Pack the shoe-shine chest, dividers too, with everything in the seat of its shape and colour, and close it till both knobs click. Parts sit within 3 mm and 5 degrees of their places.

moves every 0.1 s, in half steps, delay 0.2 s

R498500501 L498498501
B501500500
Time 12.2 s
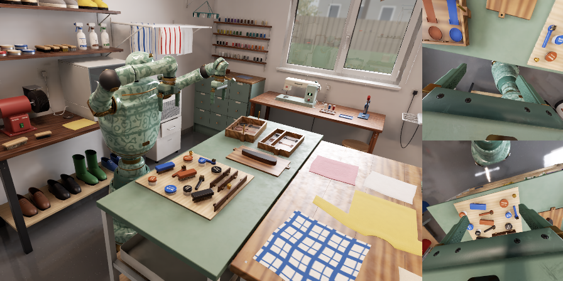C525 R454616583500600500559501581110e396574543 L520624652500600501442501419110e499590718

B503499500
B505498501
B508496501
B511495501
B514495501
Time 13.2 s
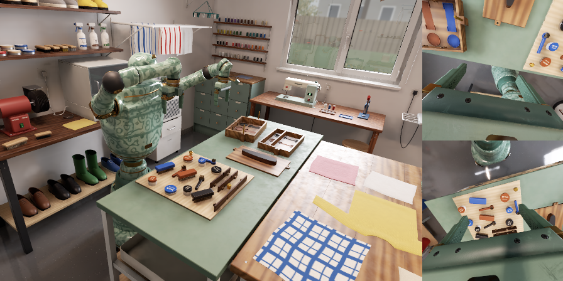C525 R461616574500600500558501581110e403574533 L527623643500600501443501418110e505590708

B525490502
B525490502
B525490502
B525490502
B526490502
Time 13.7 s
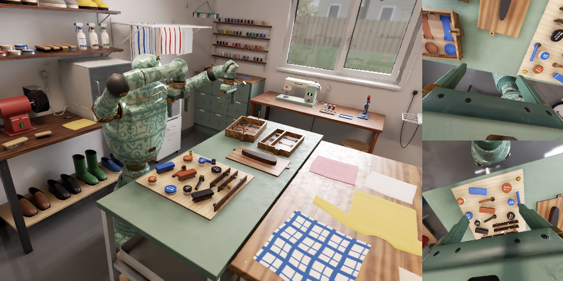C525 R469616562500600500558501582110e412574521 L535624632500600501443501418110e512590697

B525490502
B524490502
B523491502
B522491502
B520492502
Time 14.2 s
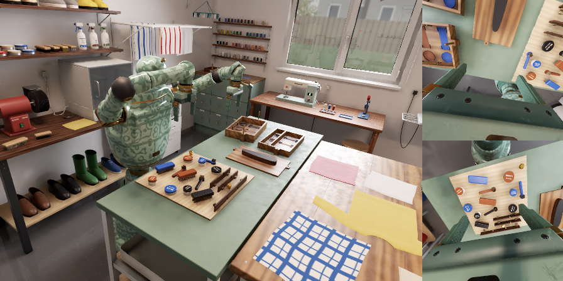C525 R478616550500600500557500582110e421574509 L543624621500600501444501417110e520590686

B518493502
B516494501
B513495501
B510496501
B508497501
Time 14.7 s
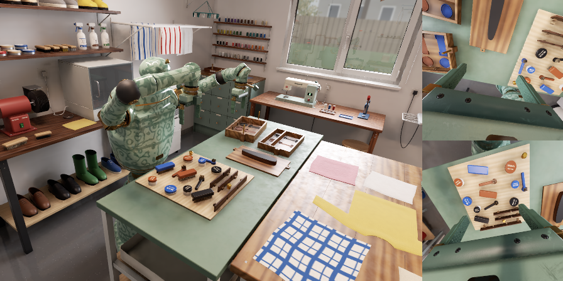C525 R484616542500600500557501582110e427574501 L548624613500600501444501417110e525590678

B506498501
hold
hold
hold
R491502491500510500500 L496506491500506500497
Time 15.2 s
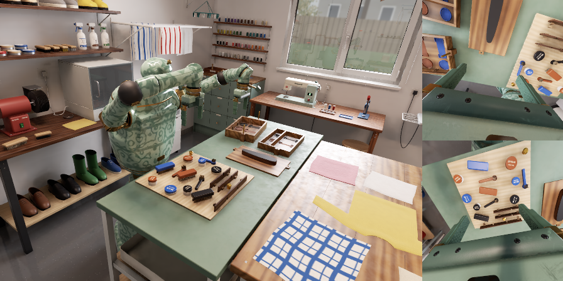C525 R486616541500600500556501583110e429574499 L550624611500600501445501417110e526590676

R485508476500522500500 L493516476500514500488
R477514457500538500500 L483530453500528500500
R466520443500554500500 L475542434500540500487
R459522436500562500500 L469556416500550500500
R459522433500564500500 L468564404499558498487
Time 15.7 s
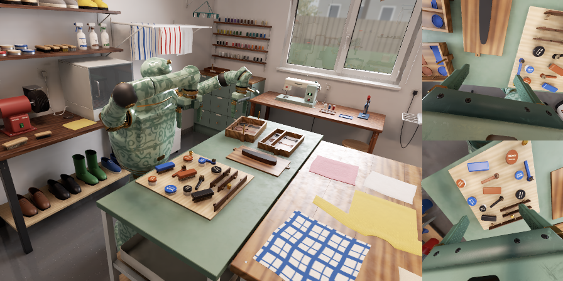C525 R481619532500600500577501564110e422577492 L547630602500600501429500429085e530593670

R459522433500564500500 L467568398499560498500
R459524433500562500500 L465568400497560500488
R457524433498564501500 L464570398498562501500
R457522433500564503500 L464568398498562501487
R459522433501564502500 L465568397497562500500e499568400
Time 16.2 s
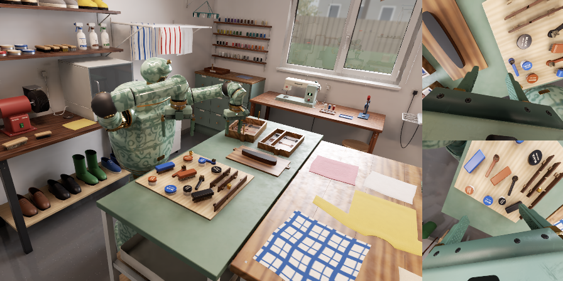C525 R471625516500600500599500515110e410582483 L539647578500600501404500472060e535601652

R459524433500564500500 L467568398497562500487
R458522434498564501500 L467570398499562498500
R458522434498564501500 L465570400498560497492
R461522435498564501500 L470562413496550498500
R458524434498566501500 L475556427497542500500
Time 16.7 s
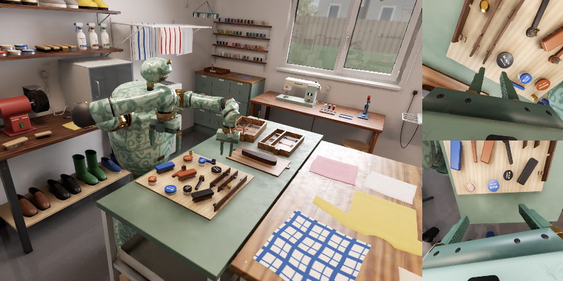C525 R460632497499600501589501455110e394591477 L529666550499600502405499530026e534618624

R459522436499564498500 L485542454497528500500
R459522433500562500500 L492530479498516497500
R459522433498564501500 L500514493
R459522433498564501500 L500504497499502498497
R461522435498562501500 L500500500498500501497
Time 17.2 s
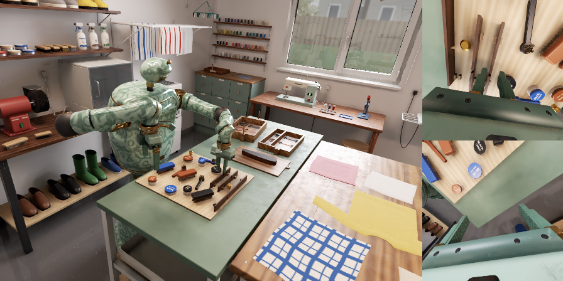C525 R448638479500600501546501411110e380600475 L524678537500600500417500556026e526630609

R459524433498564501500
R459524433498564501500 L501498502500500500500
R461522435498562501500
R461522435499562498500 L498498501
R459522433499564498500
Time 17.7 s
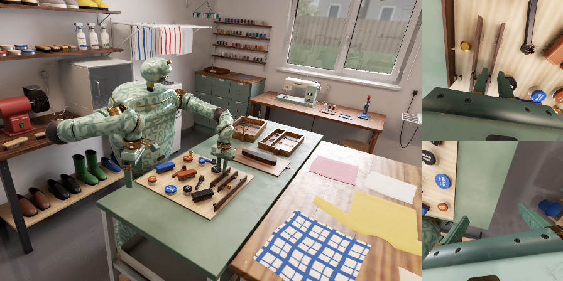C525 R436646459499600501480501402110e369609476 L524678536500600500417500556023e526630609

R461522435498562501500
R464520440498558501500
R472516454498544501500
R483508473498528501500
R492502489
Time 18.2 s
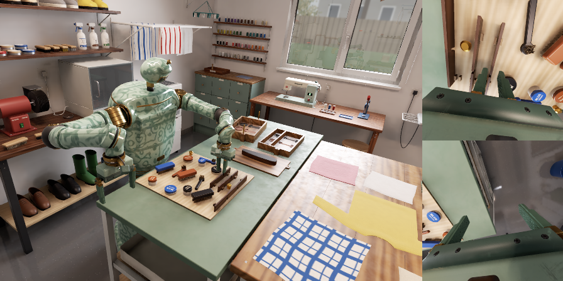C525 R426652442500600501432501427110e365613476 L524678536500600500417500556023e526630609

R498500497
R500498500499500498500
hold
hold
hold
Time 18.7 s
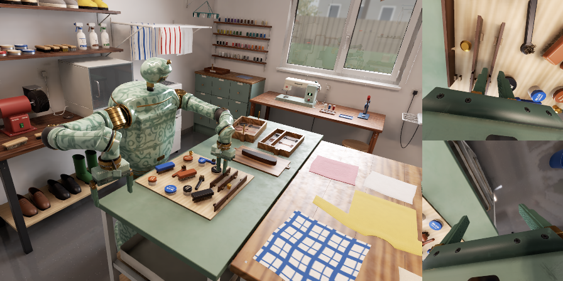C525 R425652441500600500428500431110e364613476 L524678536500600500417500556023e526630609

hold
hold
R500498503
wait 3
L499510498
L499522498
L499534498
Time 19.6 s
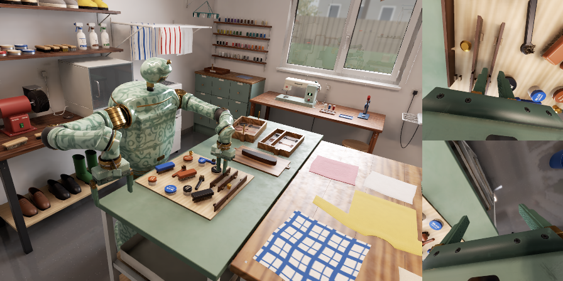C525 R425652441500600500428500431110e364613476 L524678536500600500417500556023e526631609

L499540498
L499534498
L500522500
L500510503
hold
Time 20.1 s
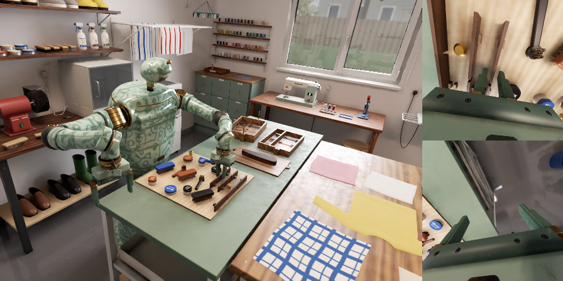C525 R425652441500600500428500431110e364613476 L524687536500600500417500556023e525636608

hold
L500498500500500500477
hold
hold
hold
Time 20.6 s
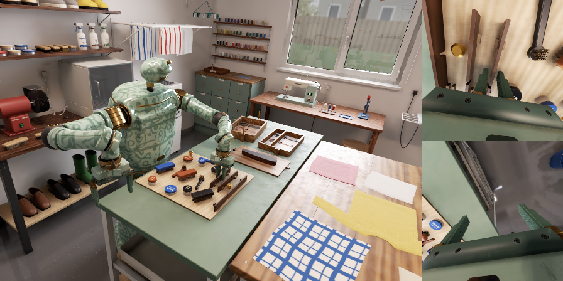C525 R425652441500600500428500431110e364613476 L524688536500600500417500556006e524636609

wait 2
L498486501
L498470501
L501446504
L502426513
L508414531502498499500
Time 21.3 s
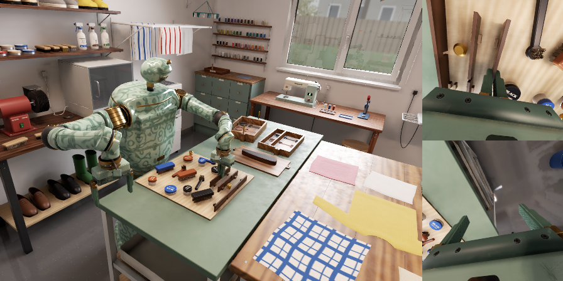C525 R425652441500600500428500431110e364613476 L524685536500600500417500556005e525634608

L516412553502492499500
L524426579501478502500
L532444600501466502500
L538466615501464502500e534474606
L540482621501466502500e527488616
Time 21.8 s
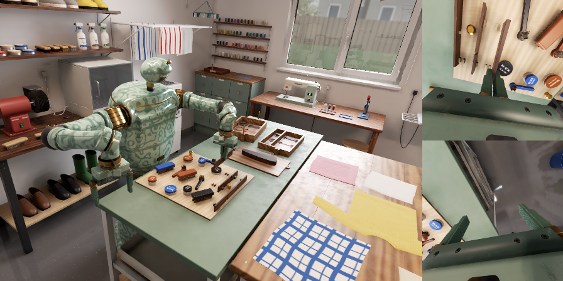C525 R425652441500600500428500431110e364613476 L528664547501600500413501549005e532620619

L539492622501468502500e517494620
L539496622501468502500
L540498624503466500500
L540498621504466502500
L540500624501466502500
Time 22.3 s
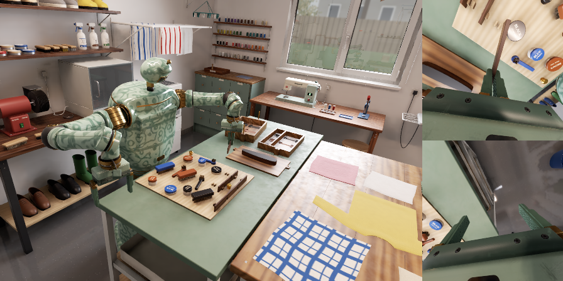C525 R425652441500600500428500431110e364613476 L538659578501600499402501519005e538616651

L541500623501466502500
L540498621501468502500
L539498620503468500500
L540498624502466499500
L539498622500466500500
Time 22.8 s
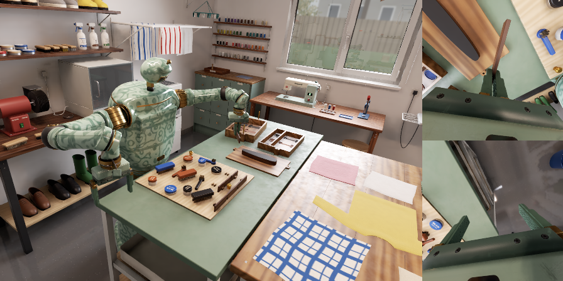C525 R425652441500600500428500431110e364613476 L551658614500600499401500485005e529616686

L540498621500466500500
L540500621503468500500
L541500623503468500500
L540498621502466499500
L540498621502466499500
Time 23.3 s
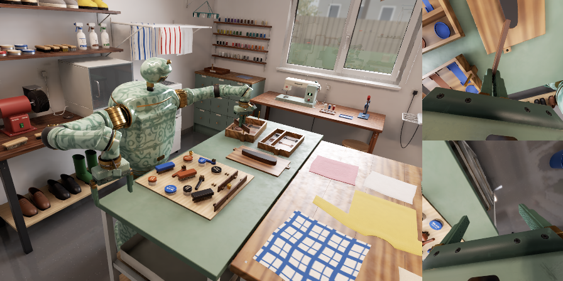C525 R425652441500600500428500431110e364613476 L561658647500600500410500455005e516618704

L540498621502468499500
L541498623500468500500
L541498623500466500500
L540498621502468499500
L541502619502468499500
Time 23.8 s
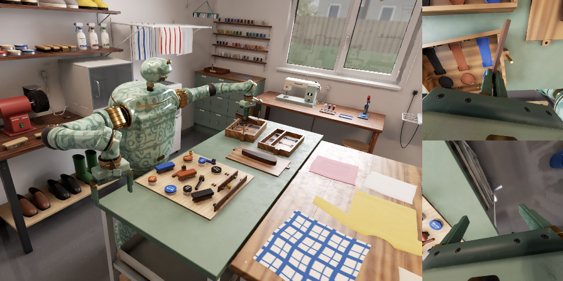C525 R425652441500600500428500431110e364613476 L571657677499600499426499432005e509619710

L540518614502464499500
L537536606503464498500
L528554583503476498500
L517564552
L509556526
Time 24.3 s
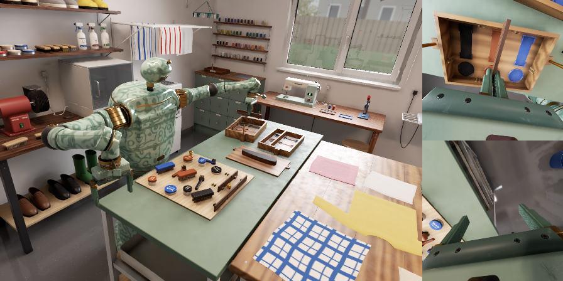C525 R425652441500600500428500431110e364613476 L582661708499600499452499413005e511619709

L504536509500498497500
L501518502
L500504500500500500500
hold
hold
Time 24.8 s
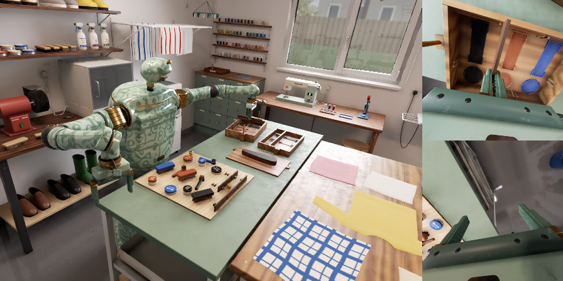C525 R425652441500600500428500431110e364613476 L584673716501600500456500410005e512621708

hold
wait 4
L502504499500500497500
L506510498499500496500
L504512499499500496500
L500510500
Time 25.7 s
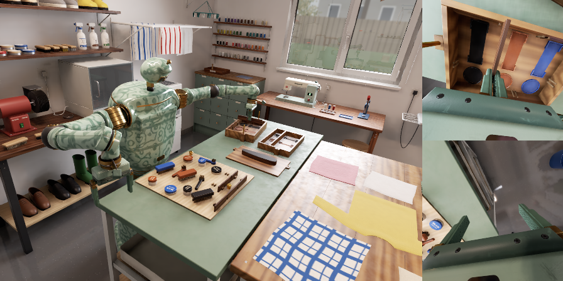C525 R425652441500600500428500431110e364613476 L585674715501600500455501410005e512621708

L497506502
L494502502
L496504501
L498508501
L498510501501500504500
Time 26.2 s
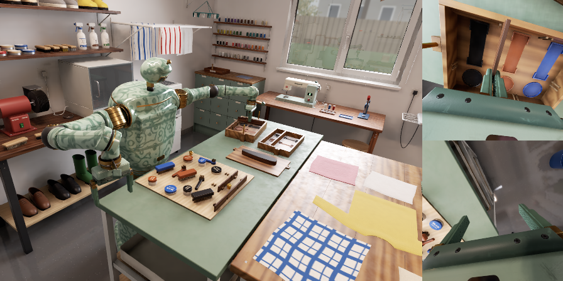C525 R425652441500600500428500431110e364613476 L585676715503600500455501410005e511621709

L500512500502500506500
L500512500503500505500
L498508501
L498504501
L498504501
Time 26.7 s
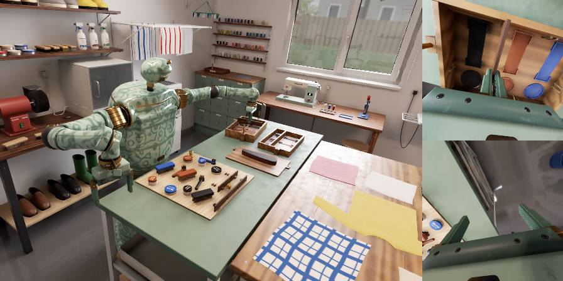C525 R425652441500600500428500431110e364613476 L585679716500600501455501410005e513622707

L498508501
L498508501
L498504501
hold
hold
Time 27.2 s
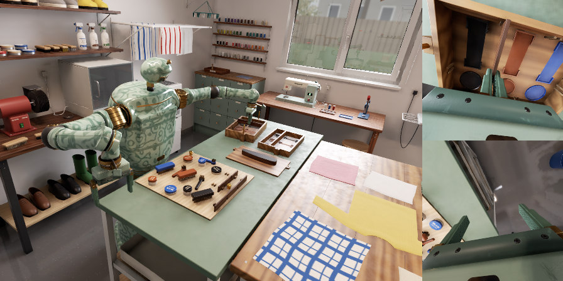C525 R425652441500600500428500431110e364613476 L585681716500600501455501410005e513622707

L498508501
L498516501
L498522501
L498524501
L498520501
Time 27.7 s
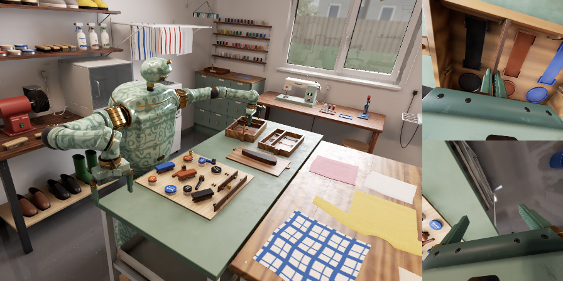C525 R425652441500600500428500431110e364613476 L585684716500600501455501411005e513623707

L498514501
L498506501
L498502501
hold
hold
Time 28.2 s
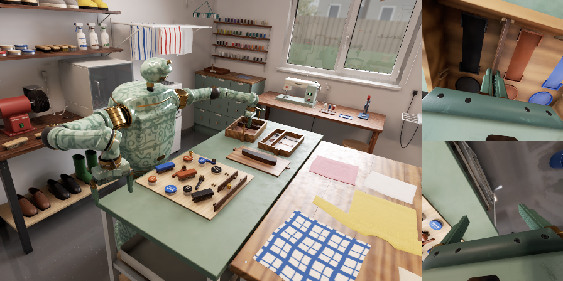C525 R425652441500600500428500431110e364613476 L585688716500600501455501411005e513624707

L498500501500500500512
hold
hold
hold
hold
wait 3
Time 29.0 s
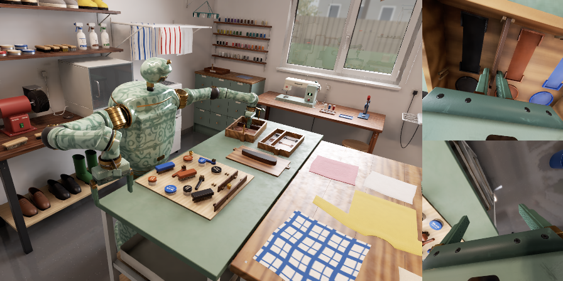C525 R425652441500600500428500431110e364613476 L585688716500600501455501411017e513624707

L500498500
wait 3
L500486500
L500468500
L497442500
L495420493
L492410479
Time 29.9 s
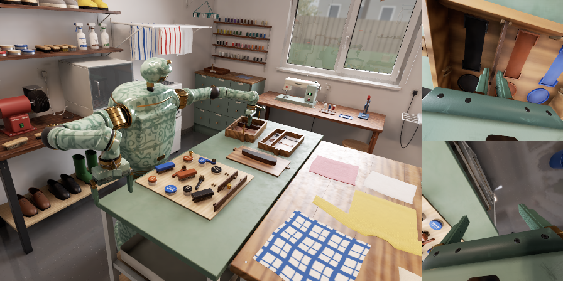C525 R425652441500600500428500431110e364613476 L585681716500600501455501411017e512622707

L487412458500502500500
L479424429501516502500
L471442405501532502500
L468466387500538503500
L465486380498536501503
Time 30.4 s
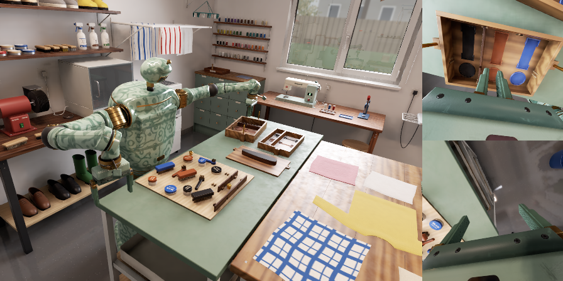C525 R425652441500600500428500431110e364613476 L581661703501600502448502414017e510620709

L465500375498534501500
L465508375500532503500
L465510375500532503500e526498479
L465510375497532502500e532494472
L465508375497534502500e537494466
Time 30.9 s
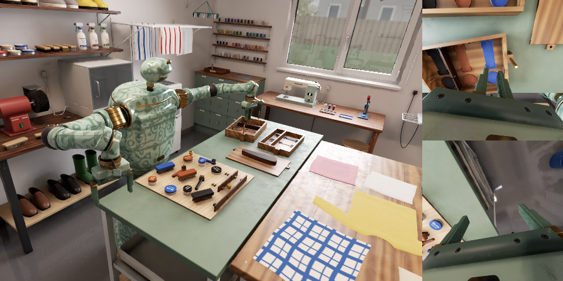C525 R425652441500600500428500431110e364613476 L572659668501600502422502438020e513619707

L465508375498534501500
L464508374498532501500
L462510375498532501500
L464510378498532501500
L466508377498534501500
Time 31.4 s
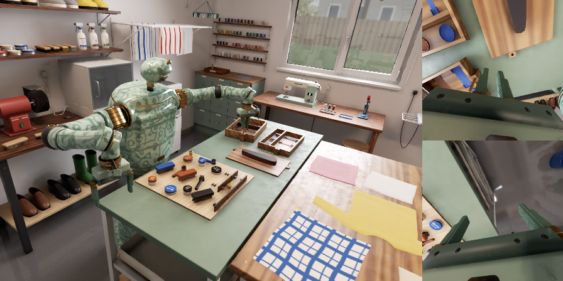C525 R425652441500600500428500431110e364613476 L563661637501600501408501461020e521619698

L466508377500534500500
L465508375500532500500
L464508378498532501500
L464508378498532501503
L465508380498532501500
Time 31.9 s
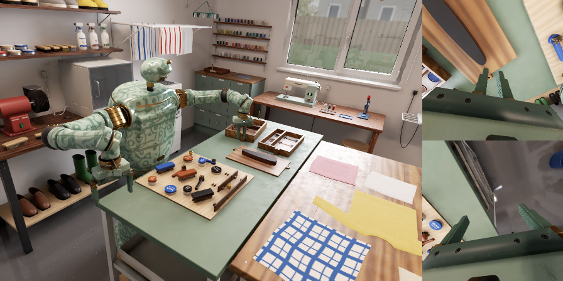C525 R425652441500600500428500431110e364613476 L553664600500600501400500495020e535619669

L466510377497532500500
L467508378497532500500
L466508377499532498500
L465508375499532498500
L466510377497532500500
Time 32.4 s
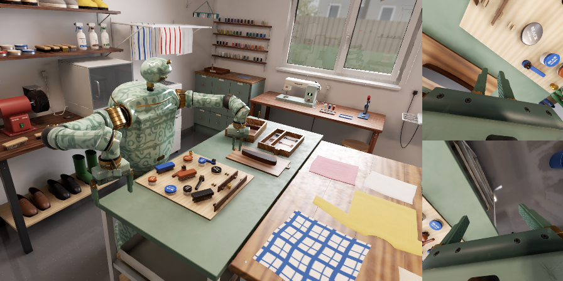C525 R425652441500600500428500431110e364613476 L545666570500600501402500522023e538620645

L467512378497532500500
L468516383497530500500
L473530401497526500500
L479546426499522498500
L491544460
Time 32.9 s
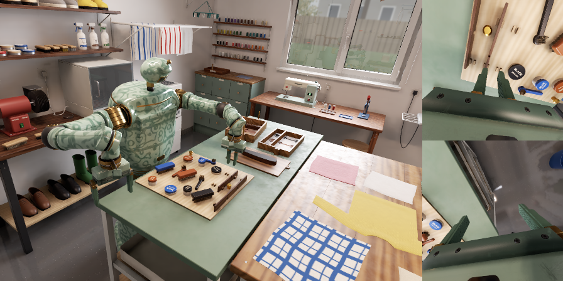C525 R425652441500600500428500431110e364613476 L536670537499600501413499549023e528622611

L497534485496504498500
L500518497
hold
hold
hold
